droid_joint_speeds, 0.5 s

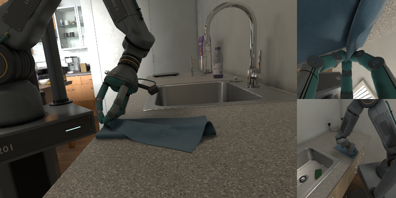R joints -54 33 126 -56 65 138, 334 161 940, 17 -63 -76, 27 -71 65, 1, tips 0 -8 147, 6 6 148, -7 5 148. Torso joints 539. Camera 772 -52 1083, -76 61 -21, 64 76 -9

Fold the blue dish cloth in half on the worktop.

[0.00, 0.00, 0.00, 0.00, 0.00, 0.00, 0.92, 0.000, -0.043, 0.014, 0.050, 0.028, 0.022, -0.051, 0.030, 0.022, 0.000]
